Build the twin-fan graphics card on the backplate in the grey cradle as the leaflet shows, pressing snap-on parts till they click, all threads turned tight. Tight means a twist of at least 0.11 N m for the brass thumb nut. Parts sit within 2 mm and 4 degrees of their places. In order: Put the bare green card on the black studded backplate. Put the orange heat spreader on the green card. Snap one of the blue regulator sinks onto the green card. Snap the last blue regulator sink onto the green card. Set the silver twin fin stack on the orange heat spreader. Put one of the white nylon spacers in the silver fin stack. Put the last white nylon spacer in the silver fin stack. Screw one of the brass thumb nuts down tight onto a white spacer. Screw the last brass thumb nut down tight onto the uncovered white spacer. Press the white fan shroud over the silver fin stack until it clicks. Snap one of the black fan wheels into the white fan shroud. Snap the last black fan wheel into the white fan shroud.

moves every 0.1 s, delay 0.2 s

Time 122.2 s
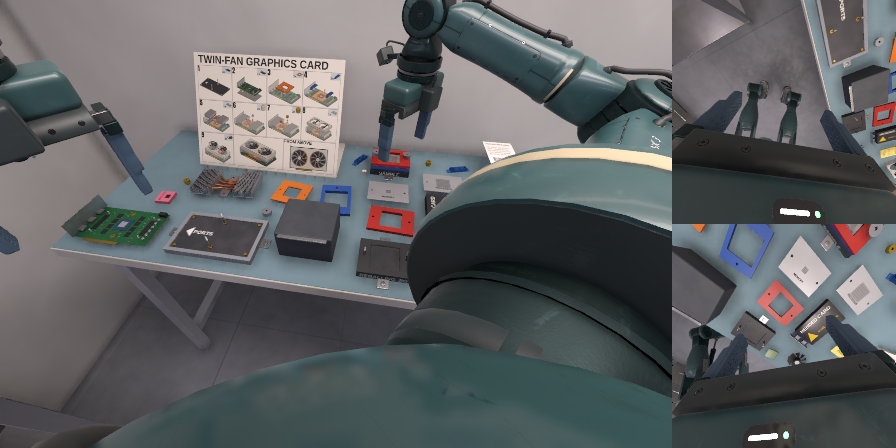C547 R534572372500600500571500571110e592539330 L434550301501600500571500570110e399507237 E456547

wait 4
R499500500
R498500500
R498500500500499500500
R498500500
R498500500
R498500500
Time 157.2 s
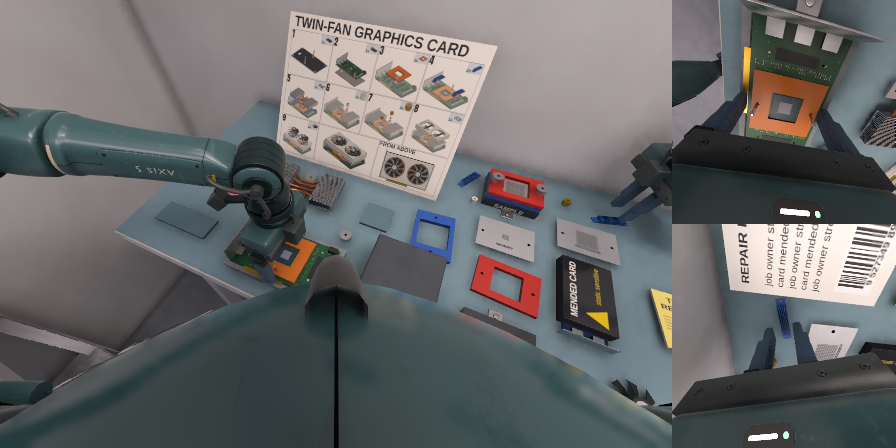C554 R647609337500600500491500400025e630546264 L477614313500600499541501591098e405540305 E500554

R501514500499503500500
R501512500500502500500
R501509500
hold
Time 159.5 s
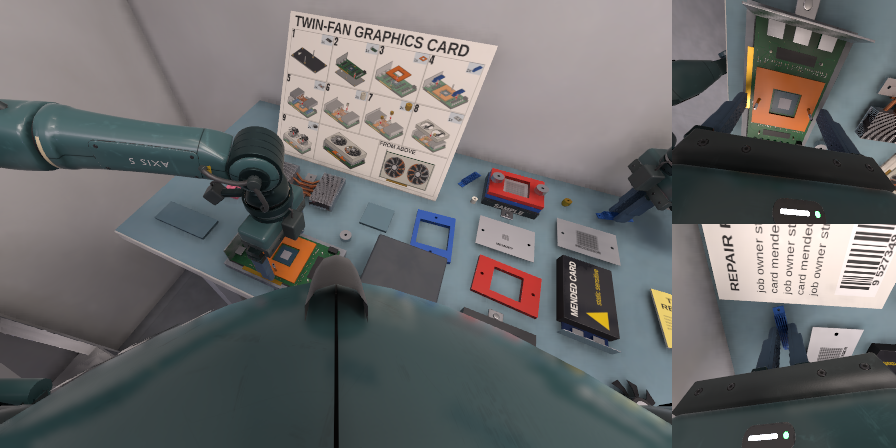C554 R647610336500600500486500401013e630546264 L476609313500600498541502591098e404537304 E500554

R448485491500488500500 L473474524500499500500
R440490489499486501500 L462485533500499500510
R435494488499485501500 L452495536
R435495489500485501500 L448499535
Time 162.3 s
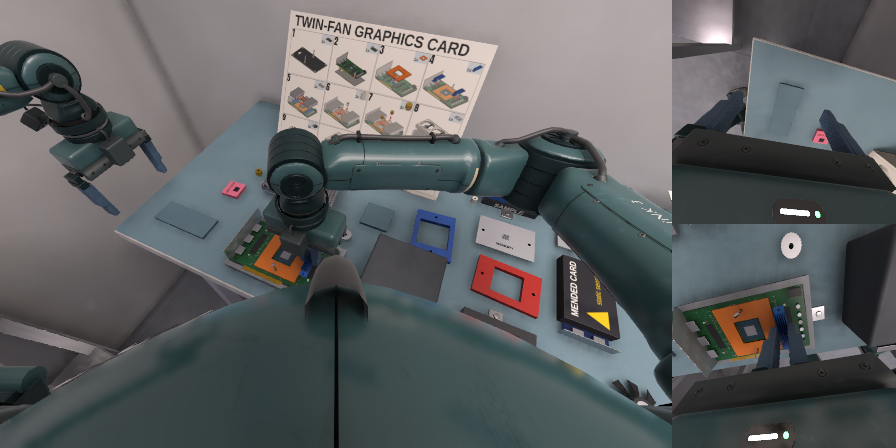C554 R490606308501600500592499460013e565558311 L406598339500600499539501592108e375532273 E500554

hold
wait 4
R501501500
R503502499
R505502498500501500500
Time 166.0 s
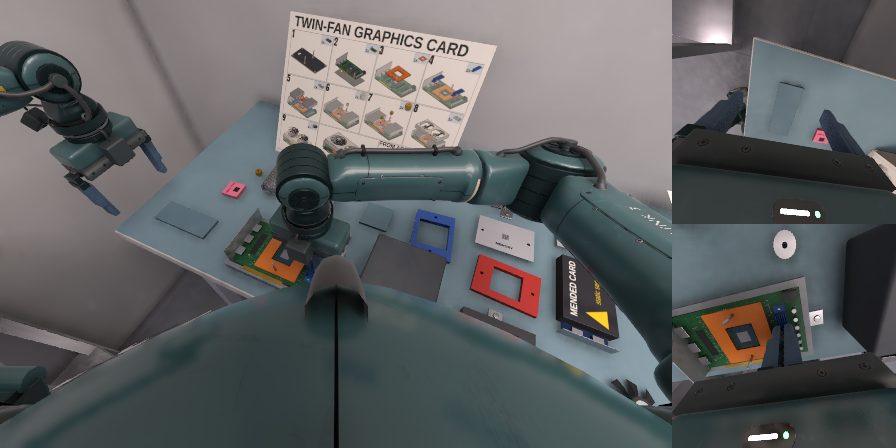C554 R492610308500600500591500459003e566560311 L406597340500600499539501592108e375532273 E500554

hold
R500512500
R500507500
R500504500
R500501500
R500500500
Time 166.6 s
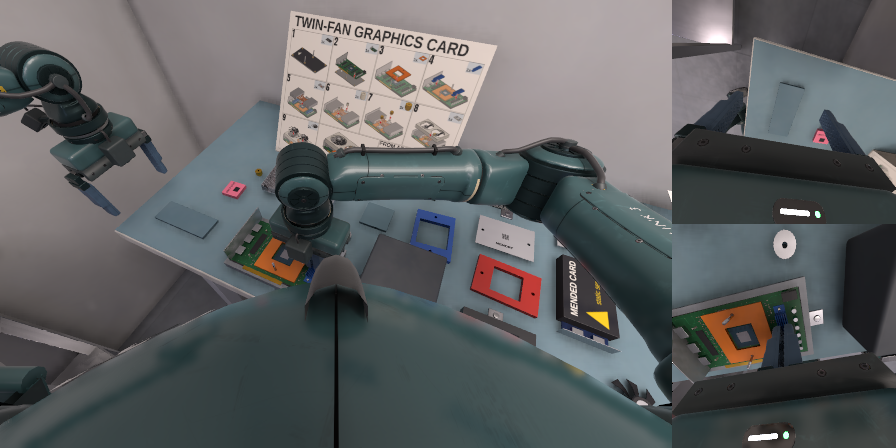C554 R492610308500600500591499459003e566560310 L406598340500600499539501592108e375532273 E500554

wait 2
R500494500
R500485500
R501472501
R503462500
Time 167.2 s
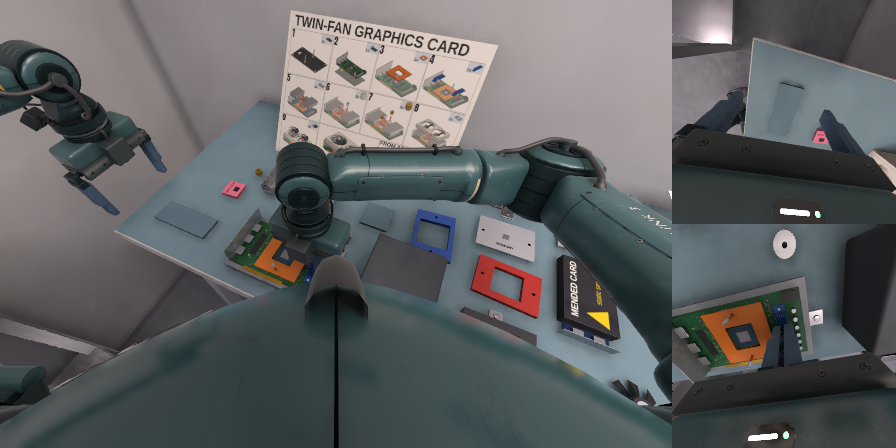C554 R492609307501600500591499459003e566560310 L406597339500600499539501592108e375532273 E500554

R513458500500501500500e511471506
R525461499500503500500e523465504
R541469500500505500500e541470498
R554479501499506500522e554472490
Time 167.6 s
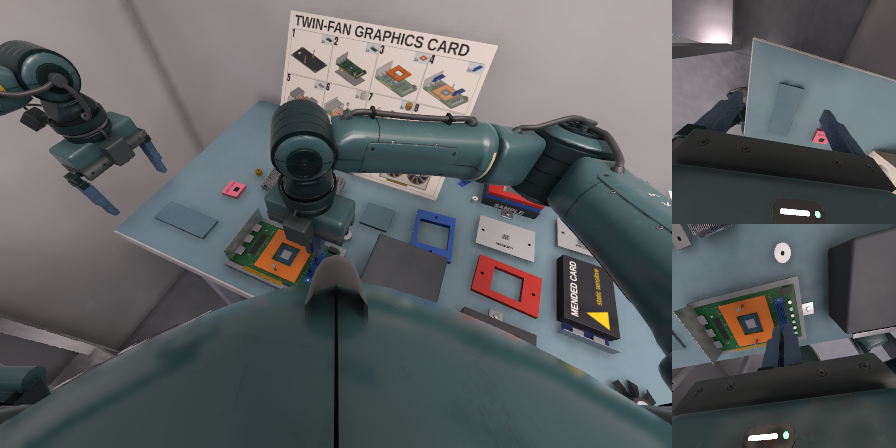C554 R494595307500600500591500459003e568552312 L406598339500600499539501592108e375532273 E500554

R563489504499507500500e564481480
R565495507499508500500e566492471
R566499512500509500500e563497464
R566501518500509500500
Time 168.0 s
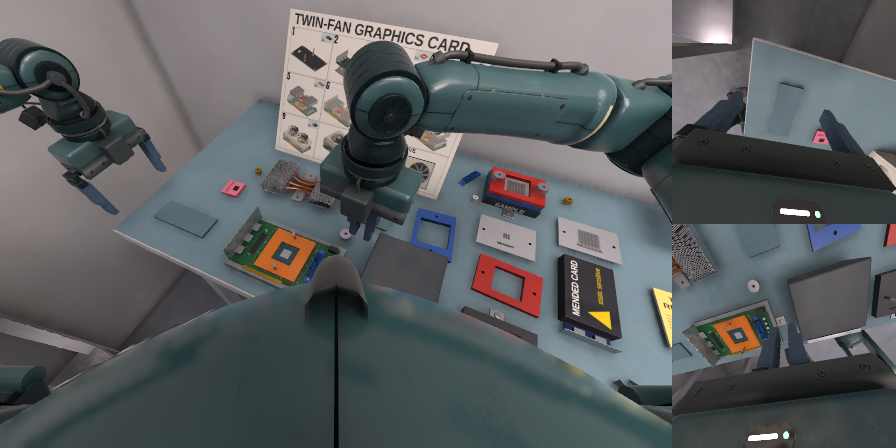C554 R515585308500600500587500451017e589540308 L406597339500600499539501592108e375532273 E500554

R563501524500508499500
R561503529499508499500
R558504535500509499500
R554504539500509500500
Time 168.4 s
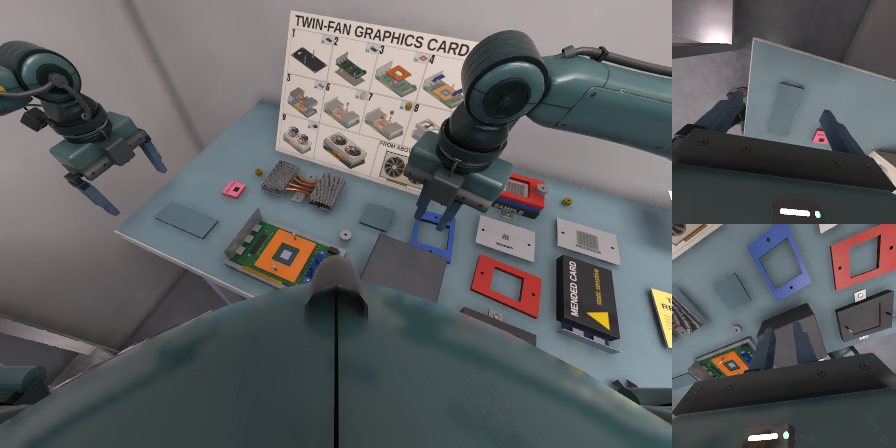C554 R541585315499600500581501441025e612540293 L406598339500600499539501592108e375532273 E500554

R551504544500509500500
R547505547500509500500
R542506552500508499500
R538507555500508499500e488498516
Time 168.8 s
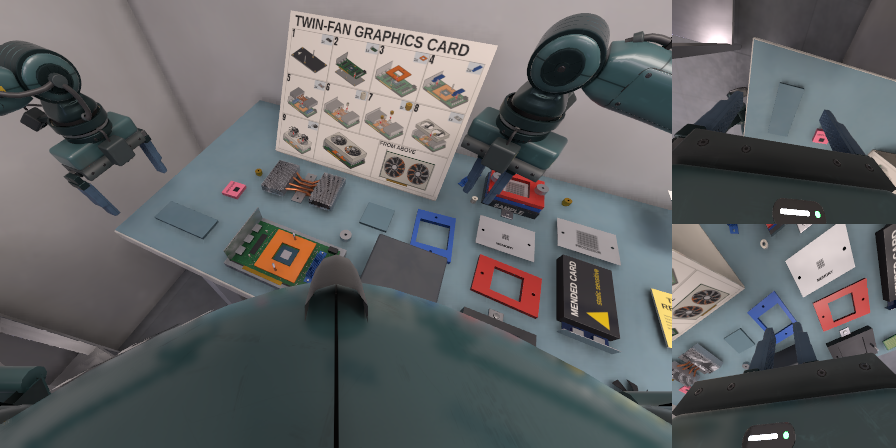C554 R564586330499600499573500431025e621540283 L406598339500600499539501592108e375532273 E500554

R532510554501507499500
R527515549501506499500
R518520536501504499500
R510522524501503500500
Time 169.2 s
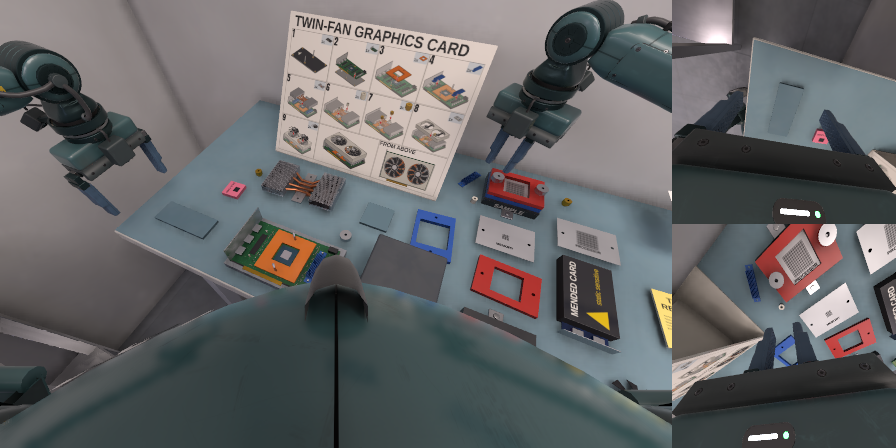C554 R580589352499600499564500423025e617540287 L406598339500600499539501592108e375532273 E500554

R504517512
R500510505
hold
hold
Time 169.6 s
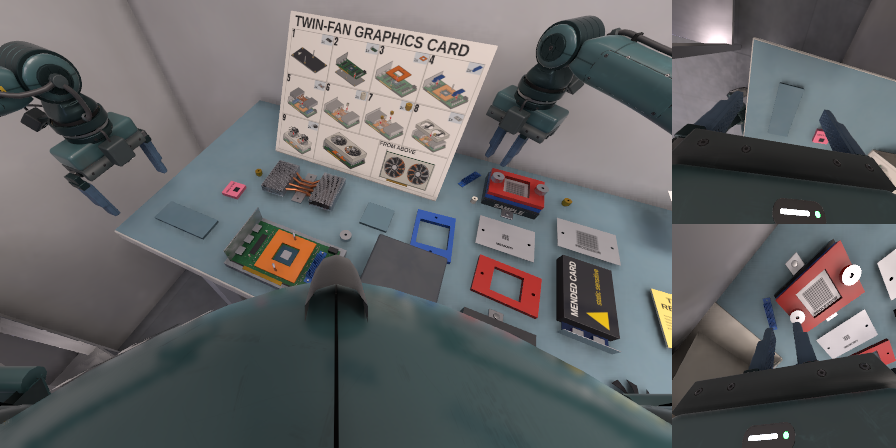C554 R586597363498600499560500420025e612543293 L406598339500600499539501592108e375532273 E500554

R499501500
hold
hold
hold
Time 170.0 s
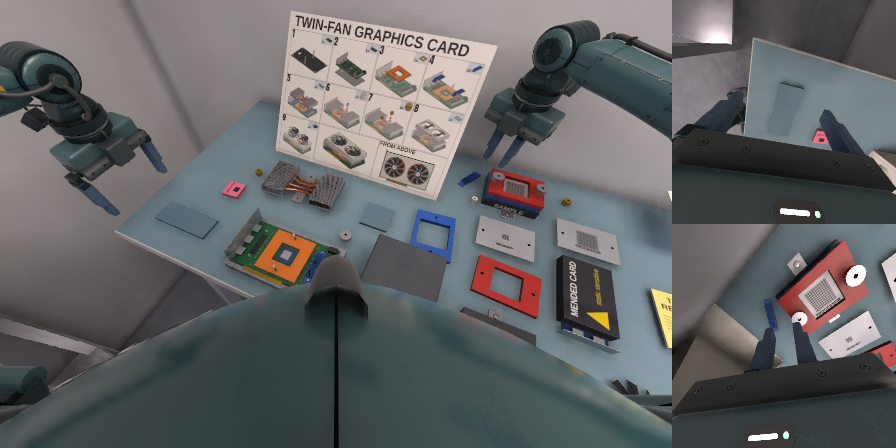C554 R586598363499600500560501420025e612543293 L406598339500600499539501592108e375532273 E500554

R499502501
R498504502500501500500
R496508505499502500500
R494511506499503499500
R493513507500503499500
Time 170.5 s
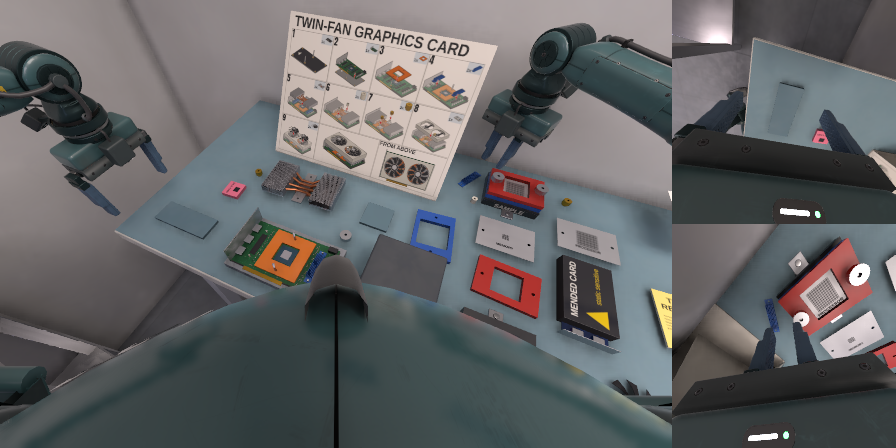C554 R585599364499600500560501420025e612544293 L406598339500600499539501592108e375532273 E500554

R494513507
R495513506500502500500
R496514504
R497515502
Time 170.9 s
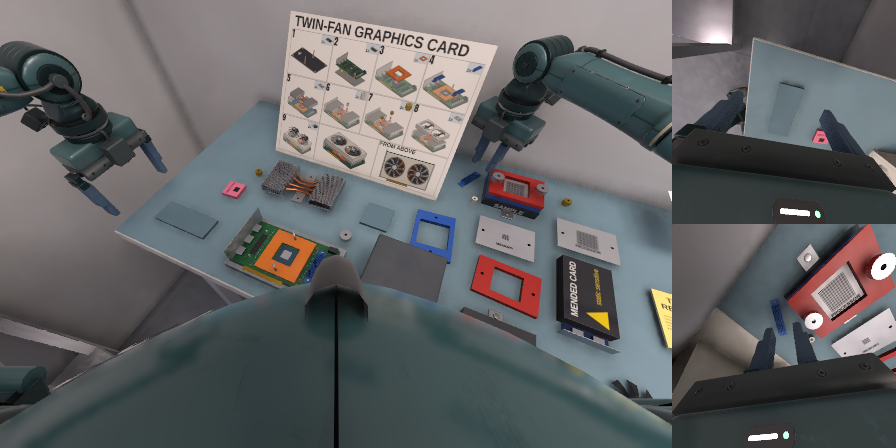C554 R583605366499600499557500418025e608546296 L406598339500600499539501592108e375532273 E500554

R498515501
R499515501
R499515500
R500512500
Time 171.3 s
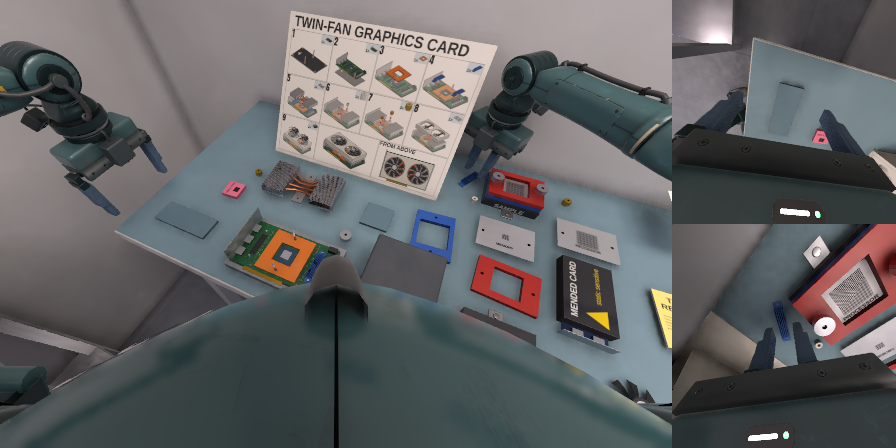C554 R582611367499600499556499417025e606549297 L406598339500600499539501592108e375532273 E500554

R500508500
hold
R500501500
R500500500500500500483
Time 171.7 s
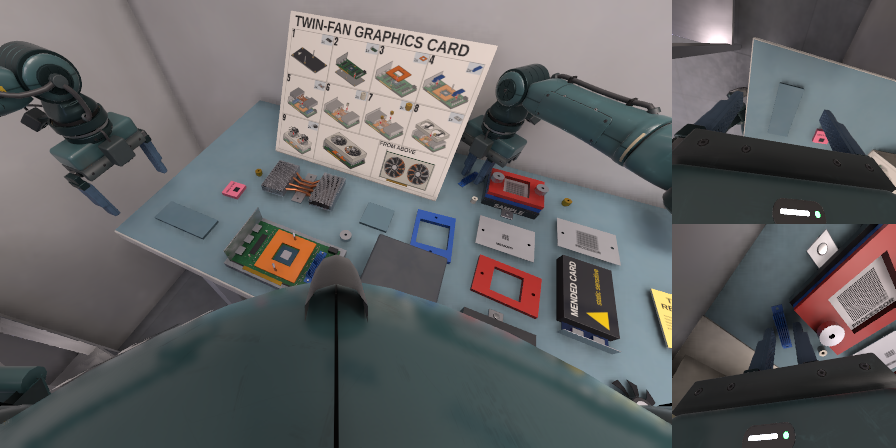C554 R582615367499600499556499417025e605551297 L406598339500600499539501592108e375532273 E500554

hold
hold
hold
hold
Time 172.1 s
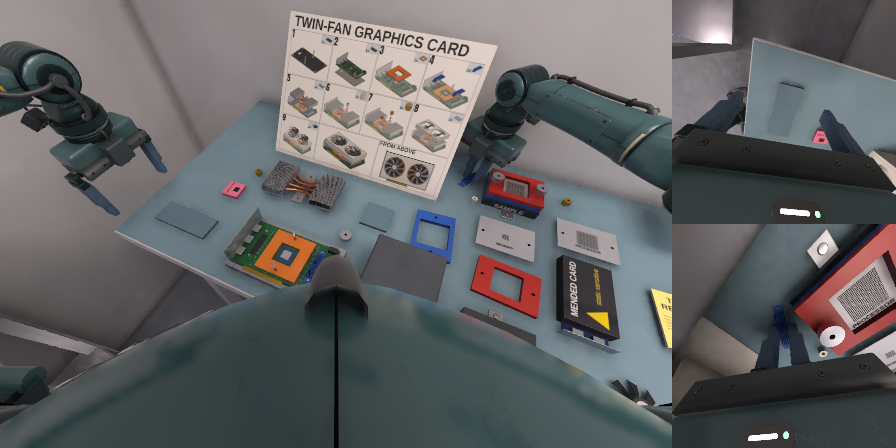C554 R582615367500600499556499417013e605551297 L406598339500600499539501592108e375532273 E500554

hold
R500500500500500500495
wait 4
R501496500e502494500
R501490499
R503482498 L500500500
R504477497
R506475496
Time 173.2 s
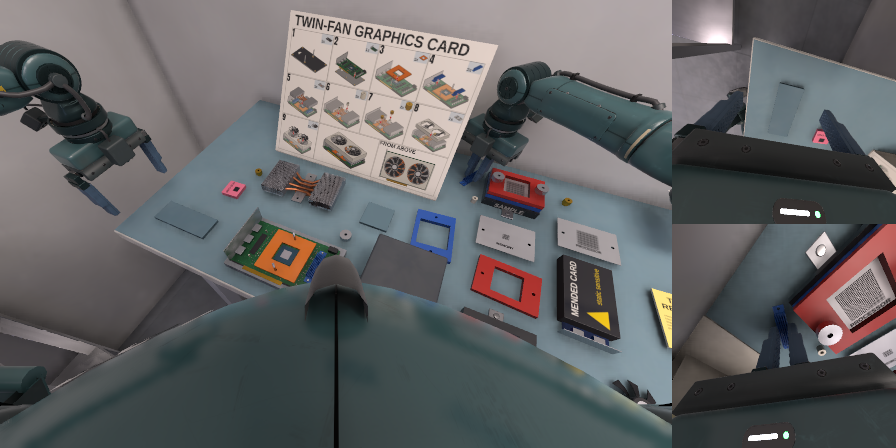C554 R582613367500600499556499417013e605549297 L406598339500600499539501592108e375532273 E500554

R506475493
R505475484
R501476475500499500500
R491480463500497500500
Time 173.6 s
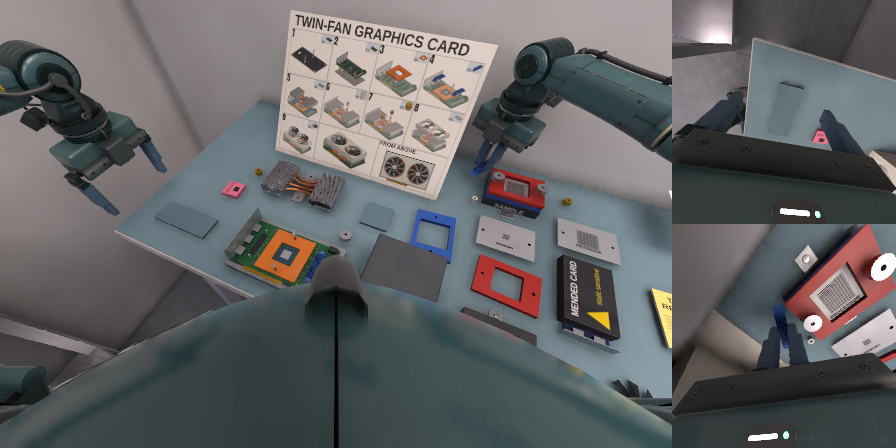C554 R584604365499600499556500417013e609545295 L406597339500600499539501592108e375532273 E500554

R481485454500495500500
R471491447499494500500e520495476
R465494447499494501500e514496482
R459495448499494501500e508499489
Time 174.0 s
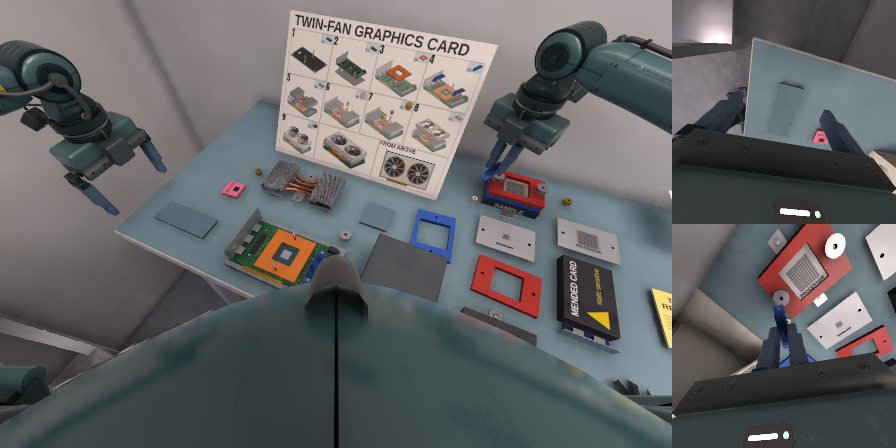C554 R581595351500600500559500419013e618543286 L406598339500600499539501592108e375532273 E500554

R456495450499493501500e501501498
R452495454499493500500e496499507
R449495457499492500500e487501517
R445496462499492500500e479504526
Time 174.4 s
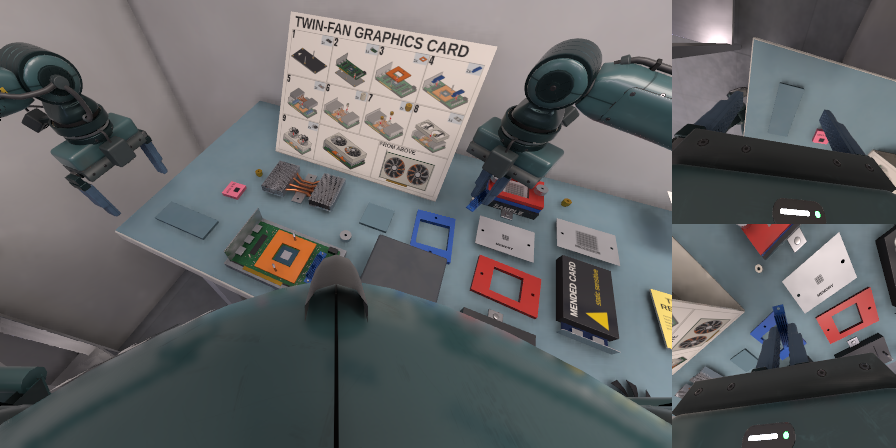C554 R565593330500600500566500425013e622542281 L406598339500600499539501592108e375532273 E500554

R442497467499492501500e472505532
R440499473499492501500e460506538
R438500479500492501500e451504540
R436501485500492500500
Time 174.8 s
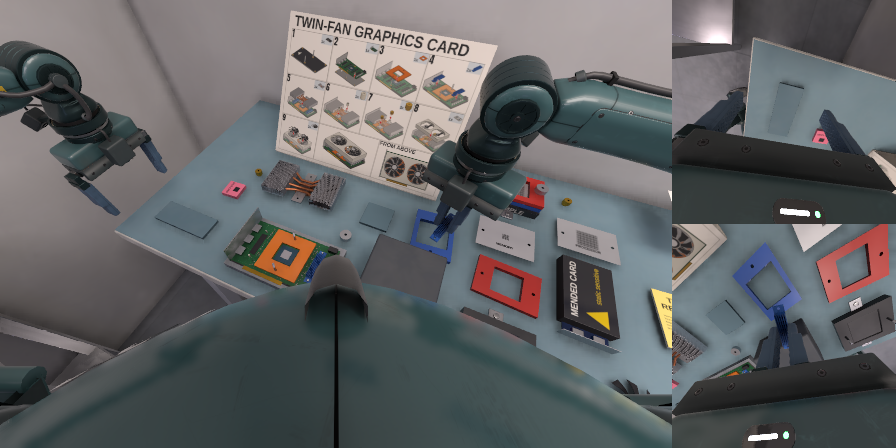C554 R543591314500600499574499433013e614543291 L406598340500600499539501592108e375532273 E500554

R435501491500492500500
R435503497500492501500
R435505503500493501500
R435508508500493501500
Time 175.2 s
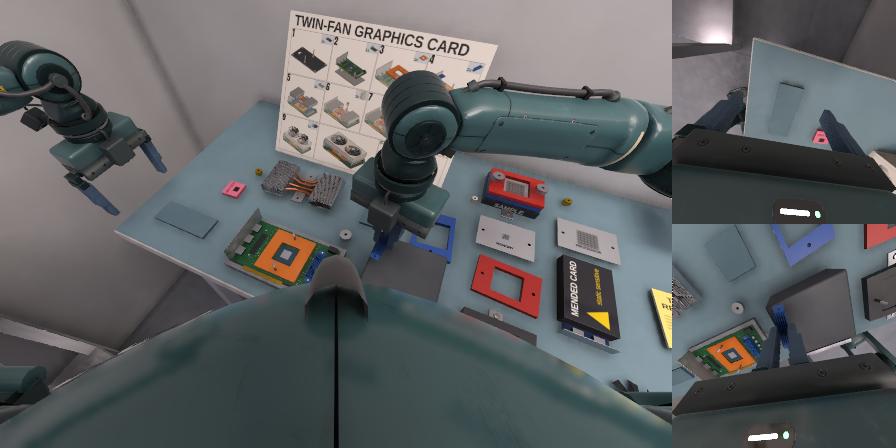C554 R518591307501600499581499442013e591544307 L406598339500600499539501592108e375532273 E500554

R435509513500493500500
R438510517501493500500
R440511520501494501500e443497500
R446515521501495501500
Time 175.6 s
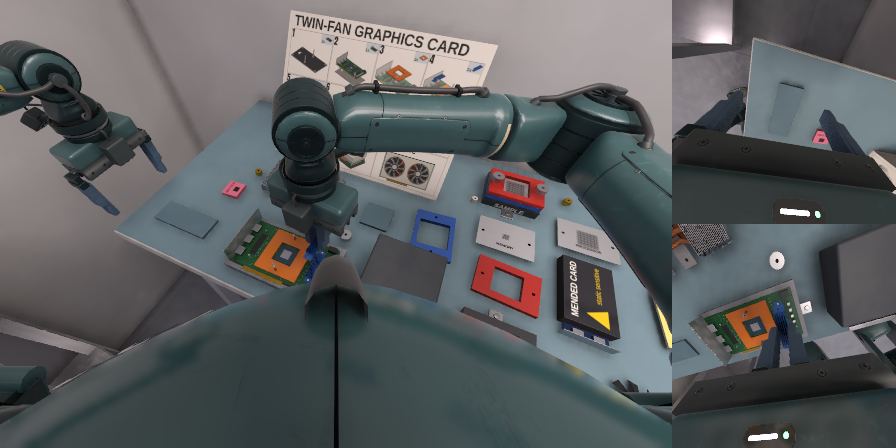C554 R491594310501600498587498451013e565546314 L406598339500600499539501592108e375532273 E500554

R454518520501495501500
R469522515
R483523510500498501500
R494518506
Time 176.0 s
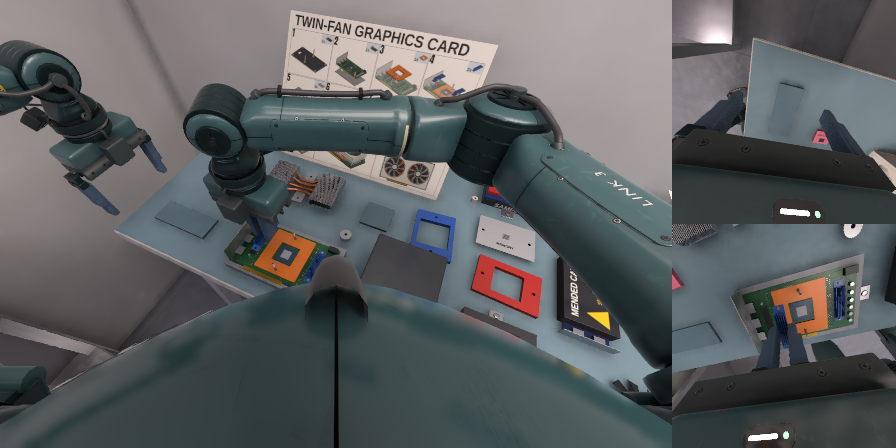C554 R468599317501600499590498457013e542546312 L406598339500600499539501592108e375532273 E500554

R499510502
R500504501
hold
hold
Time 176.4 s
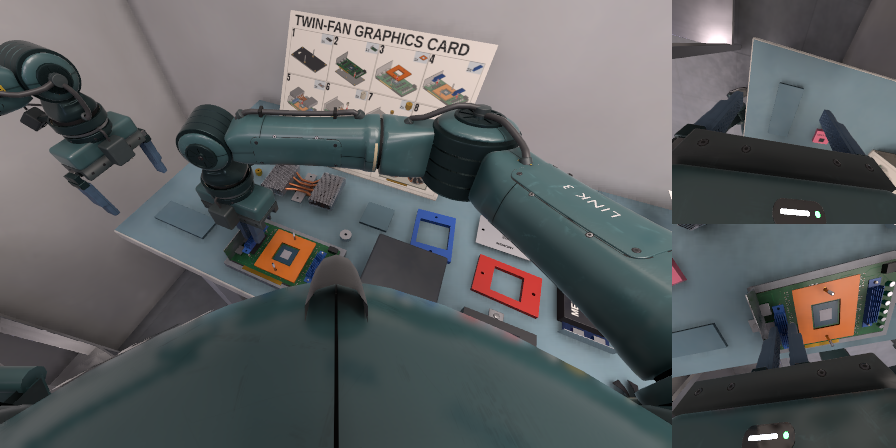C554 R463606320500600499591499459013e537550311 L406597339500600499539501592108e375532273 E500554

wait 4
R501501500
R501504500501499500500
R501506500
R501506500500499500500
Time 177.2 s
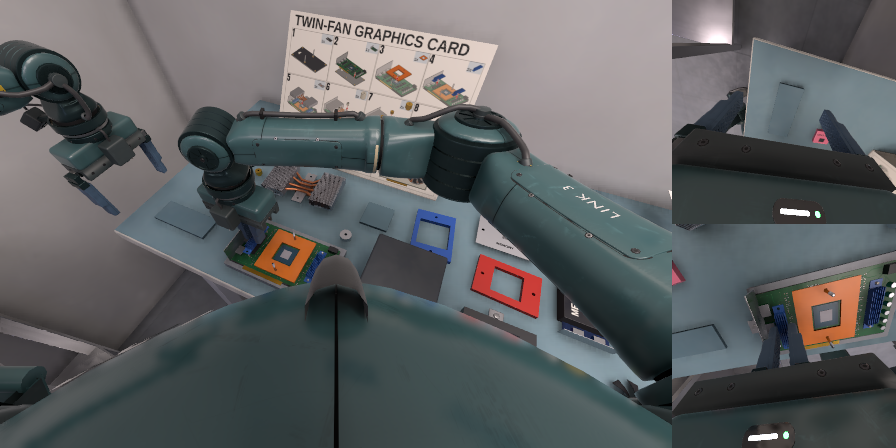C554 R464607320500600499591499459013e538550311 L406597339500600499539501592108e375532273 E500554

R500506500
R500506500
R500507500
hold
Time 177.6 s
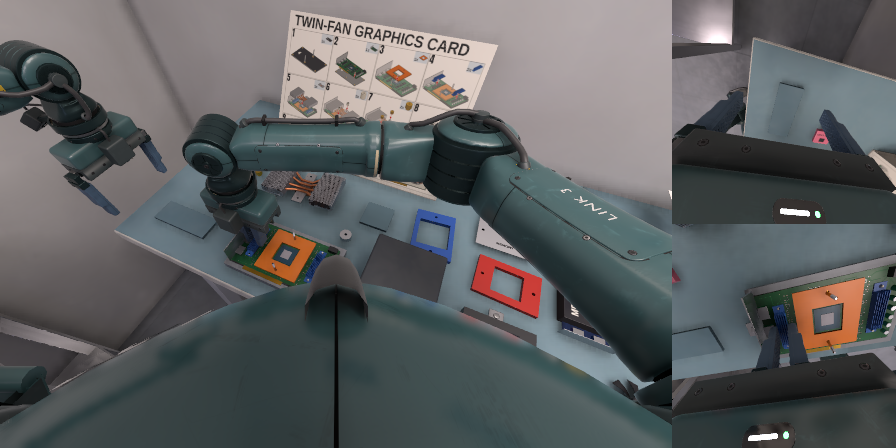C554 R464609320500600499592500460013e538551310 L406597340500600499539501592108e375532273 E500554

hold
R500500500
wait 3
R500500500500500500510
R500500500500500500506
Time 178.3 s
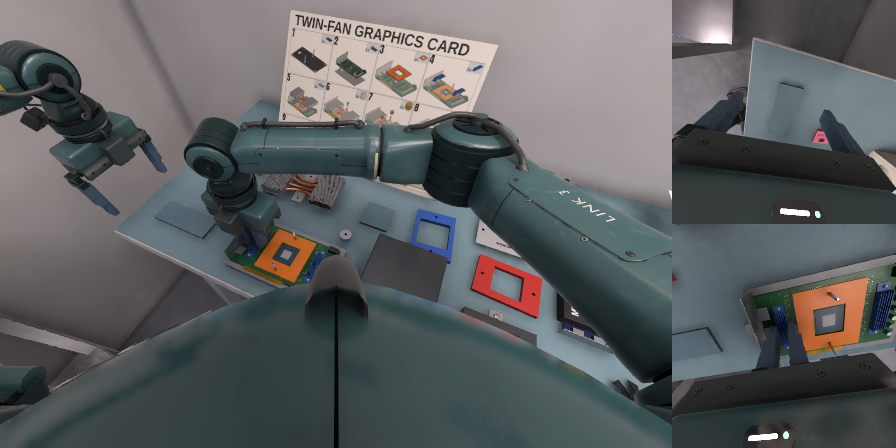C554 R464610320500600499592500460013e538552310 L406597339500600499539501592108e375532273 E500554

hold
R500497500
R500494500500500500488
R500494501
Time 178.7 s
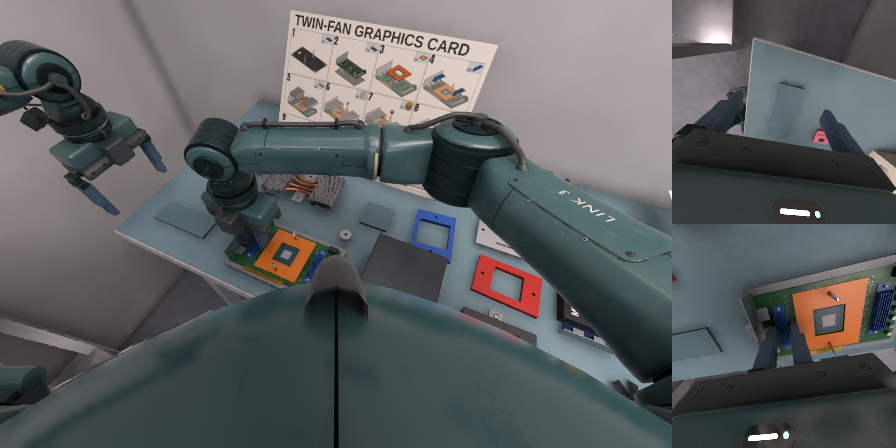C554 R464610320500600499592499460019e538552310 L406597339500600499539501592108e375532273 E500554

hold
hold
hold
R500504500
R500510499
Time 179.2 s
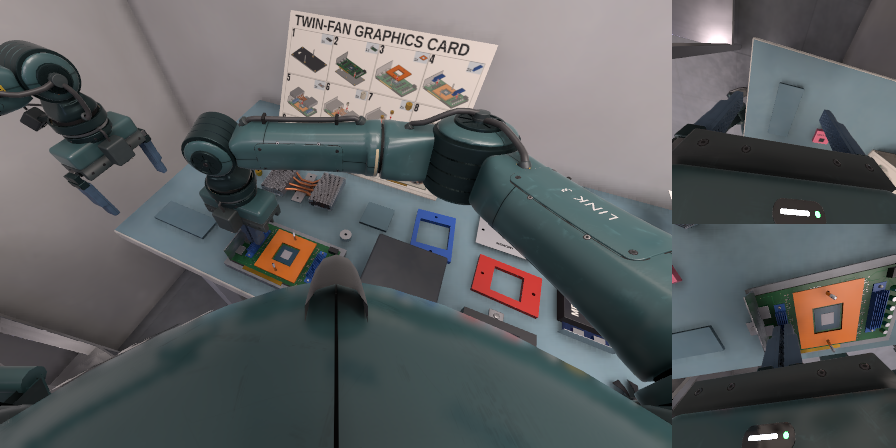C554 R464608320500600499592500460003e538551310 L406597339500600499539501592108e375532273 E500554

R500513499
R500514500
R500516500
R500516500
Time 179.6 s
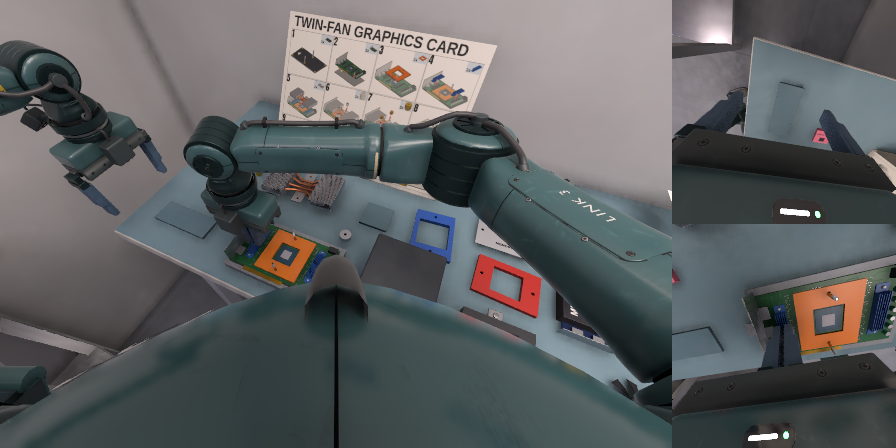C554 R464610320500600500592500460003e537552311 L406597340500600499539501592108e374532273 E500554

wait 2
R500512500
R500508500
R500504500
R500502500
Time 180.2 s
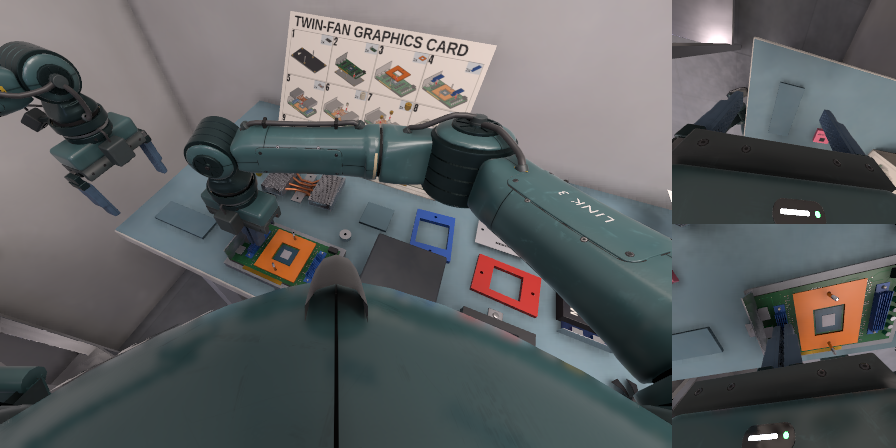C554 R464610320500600499592500460003e537552311 L406597340500600499539501592108e374532273 E500554

R500501500
hold
hold
R500495500
R500487500
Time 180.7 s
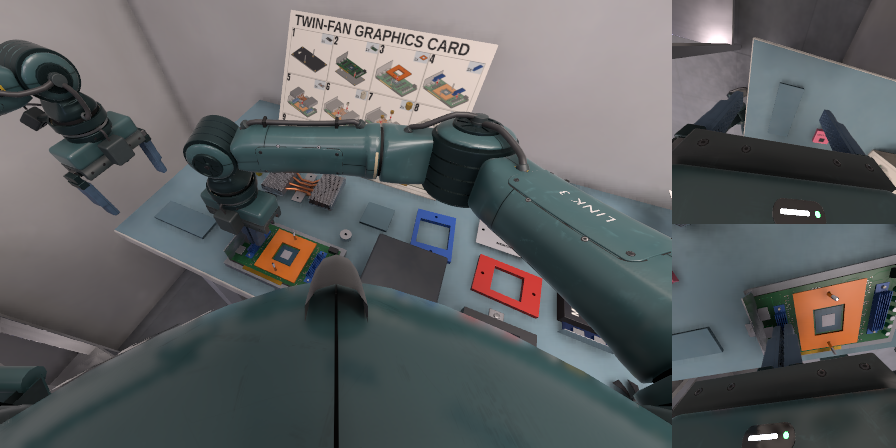C554 R464610320500600499592499460003e538552310 L406597339500600499539501592108e375532273 E500554

R500472500
R501462500e501480504 L501500500
R507458499500499500500e506475506 L508500502
R515460499500497500500e514477507 L518501504
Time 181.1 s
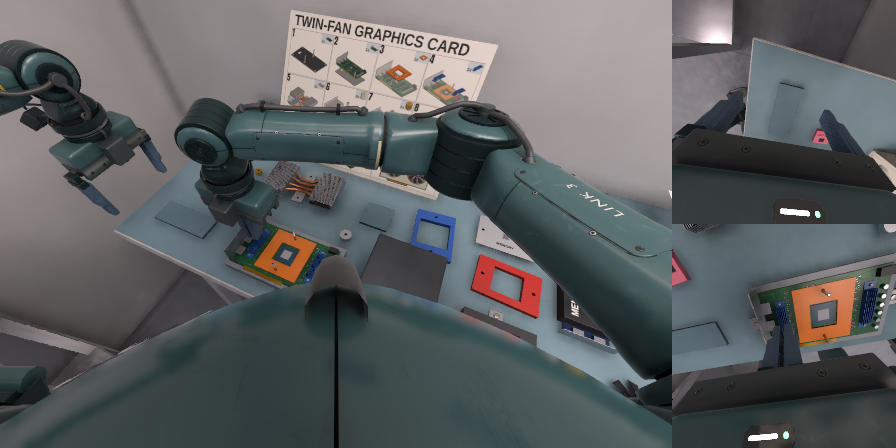C554 R464602320500600499592500460003e538549311 L406597339500600499539501592108e375532273 E500554

R531469499500493500500e529485508 L534502508
R547478499500490500525e546495507 L548501512501499500500
R559486499499488500500e556497505 L559501514
R565491499499487499500 L564502515
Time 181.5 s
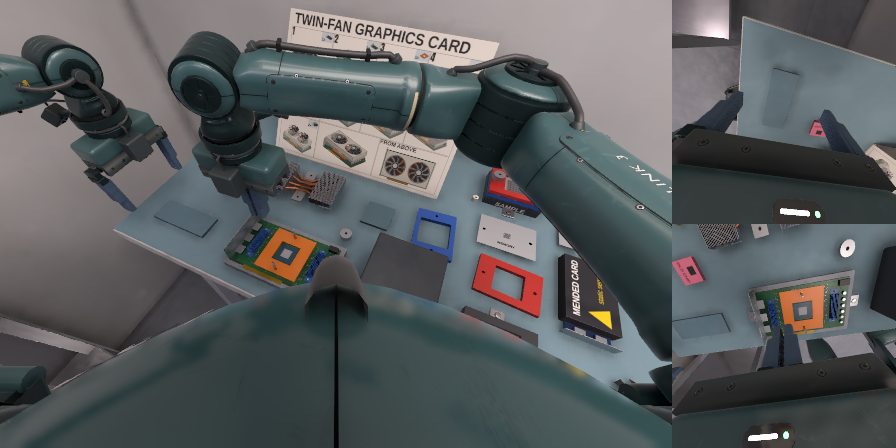C554 R473586320500600500594500467003e545540314 L416597342500600499539501592108e377532277 E500554

R567493498500486499500 L566504515
R567493498500486499500 L566502515e540497538
R568495498499486500500 L565502515
R567496498499486500500 L564502516
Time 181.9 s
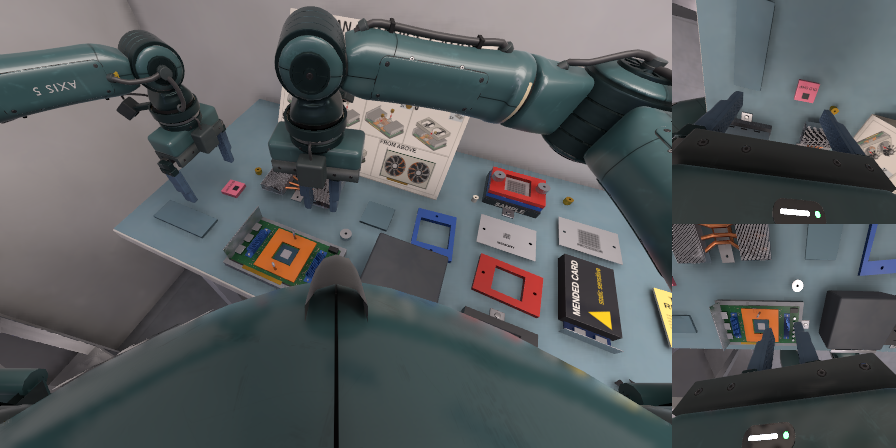C554 R499582319500600500599500485028e570539314 L442598348499600500538501593108e389532293 E500554

R567498498500486499500 L563507514500500499500
R568500498500486499500 L560510513
R568501498499486499500 L549514511
R568501498499486499500e553496454 L535515509
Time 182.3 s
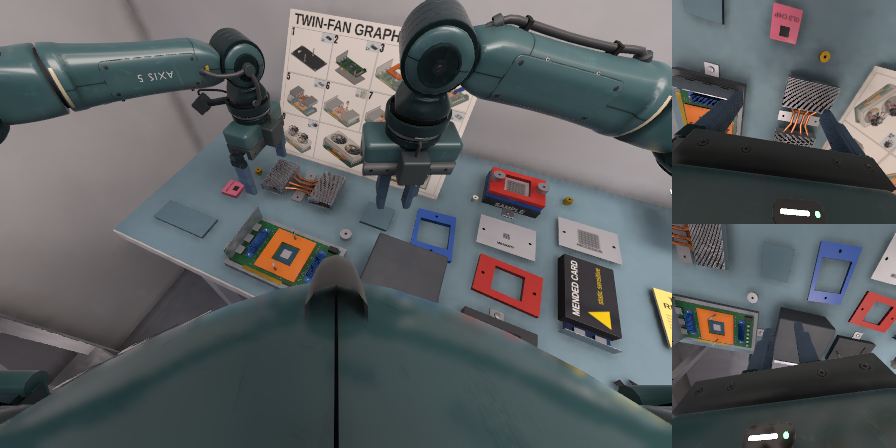C554 R527580318500600501600500505028e596540305 L468600355500600499538501593108e409532307 E500554

R567500498500486499500 L519513505
R567500498500486499500 L508508502
R567500499500486499500
R568500499500486499500
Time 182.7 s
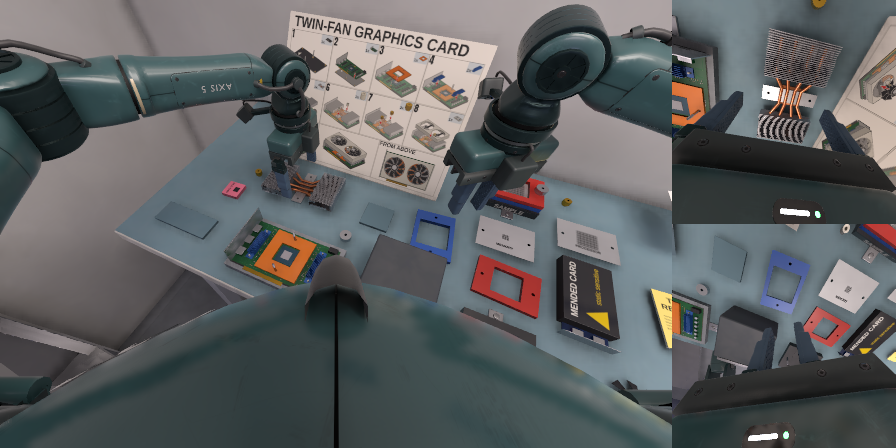C554 R555581317500600500597500524028e618540286 L481606358500600500538500593108e423537312 E500554

R568500498500486500500
R567500498500486499500
R567500498500486499500
R567500498500486499500
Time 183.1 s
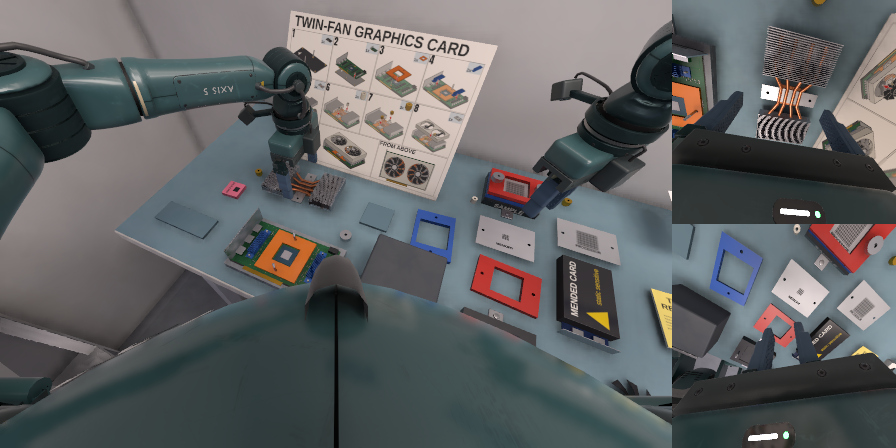C554 R583581316499600500590501543028e631538263 L481607358500600500538500593108e423537312 E500554

R567500498500486499500
R567500498500485499500
R567500498500485499500
R568500498500486499500
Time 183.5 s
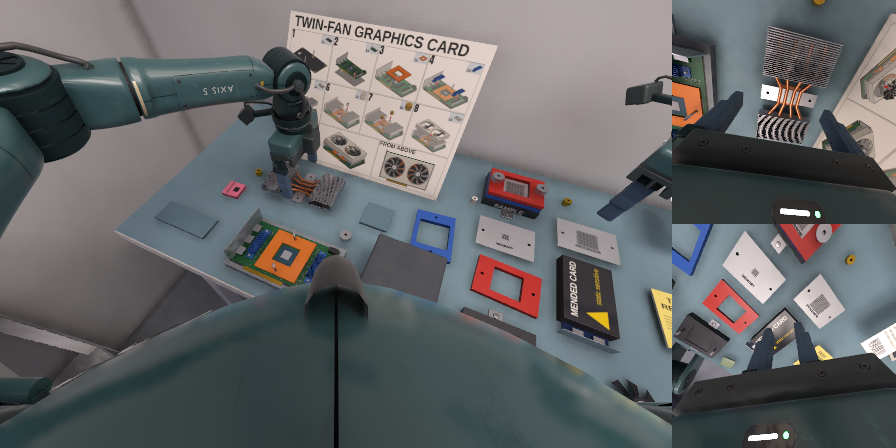C554 R610581316500600501580500560028e635535247 L481607358500600500538500593108e423537312 E500554

R567500498500486500500
R567500498500486500500
R566501498500485499500
R566501499500486499500
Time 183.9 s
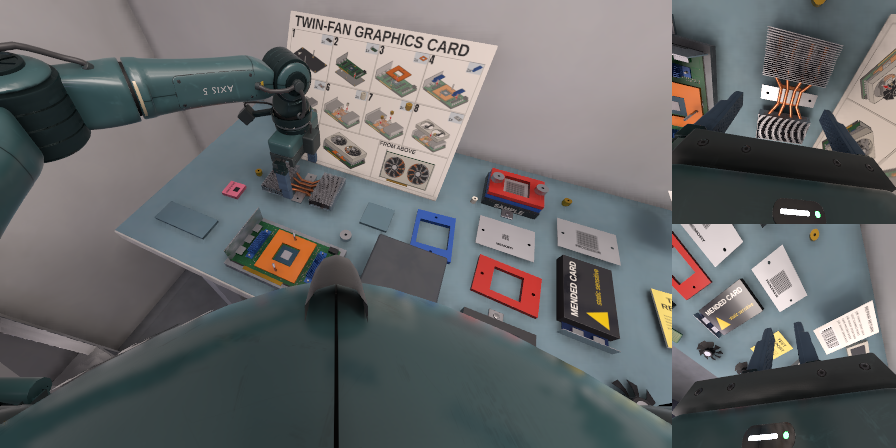C554 R638581315499600501567500575028e636533240 L481607358500600500538500593108e423537312 E500554

R564503499500486499500
R560508499500487499500
R549520500500489499500
R538532500500491499500
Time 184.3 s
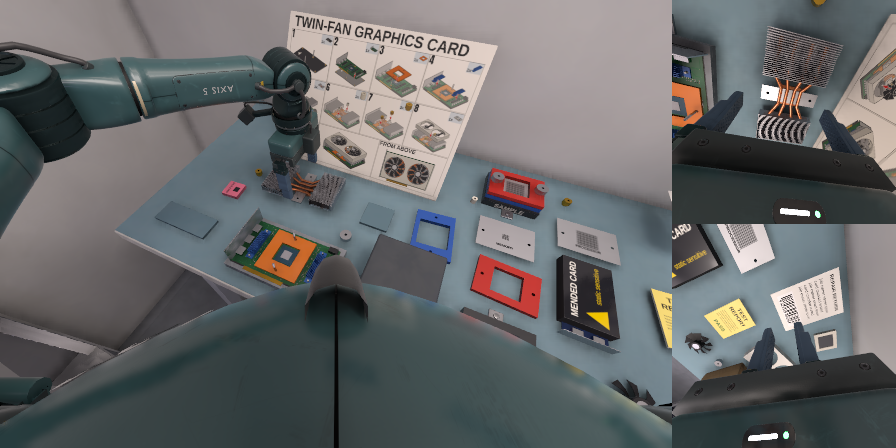C554 R665582313499600501551500586028e636534244 L481607358500600500538500593108e423537312 E500554

R523543501500494499500
R512548501500497499500e498509512
R504545502e498507509
R501536501
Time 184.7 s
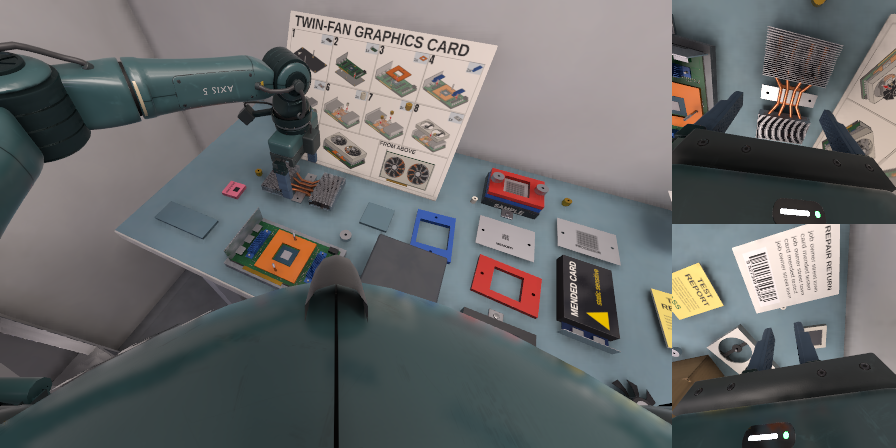C554 R679596313499600501541499591028e634538253 L481607358500600500538500593108e423537312 E500554

R500524501
R499513500
hold
hold
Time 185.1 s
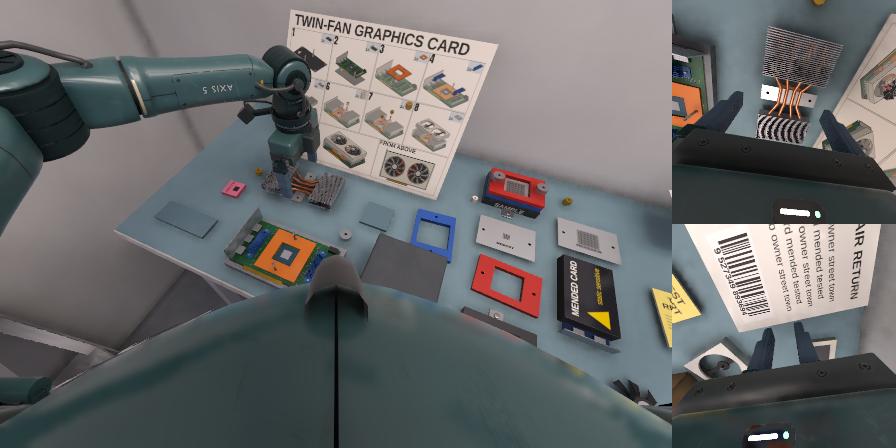C554 R680609313499600501541499591028e633540256 L481606358500600500538500593108e423537312 E500554

hold
R500500501 L501504502500499500500
L501509504
L502515505
L502519505499499500500
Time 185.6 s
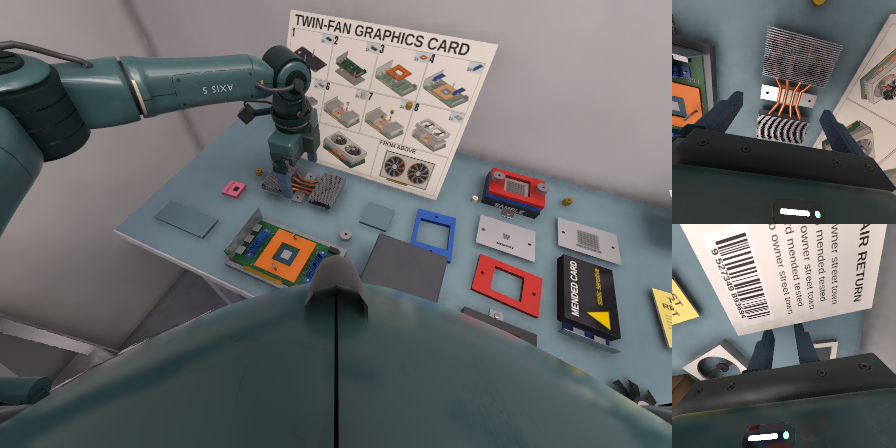C554 R680609313499600501541499591028e633541256 L481607358500600500537500593108e424537312 E500554

L502519503
L501517502500499500500
L500512501
L500509500
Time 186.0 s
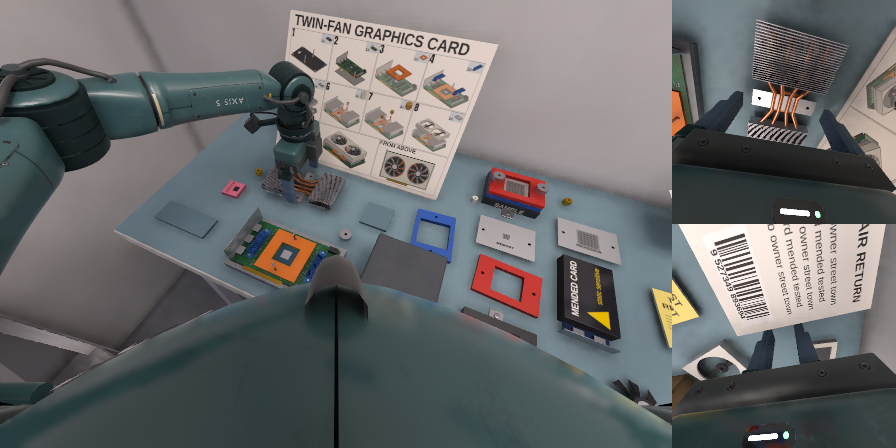C554 R680609313499600501541499591028e633541256 L482614360500600499536501593108e427541313 E500554

L500504500
hold
hold
L500500500500500500477
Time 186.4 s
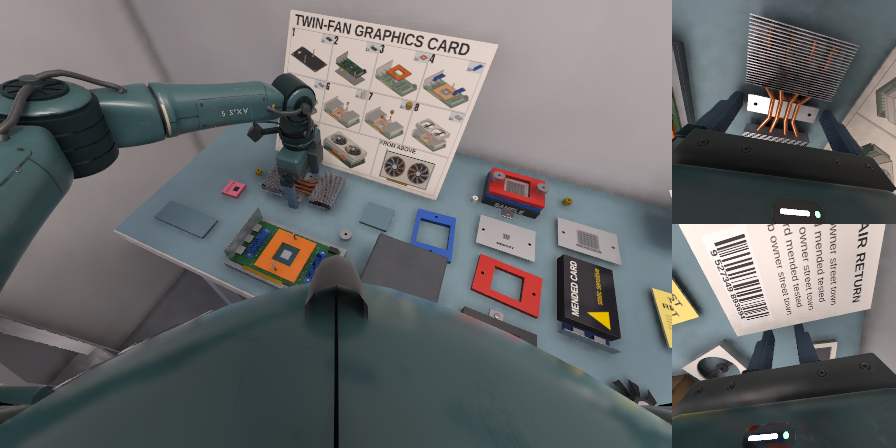C554 R680609314499600501541499591028e633541256 L482618360500600499536501593108e427543313 E500554

hold
hold
hold
hold
hold
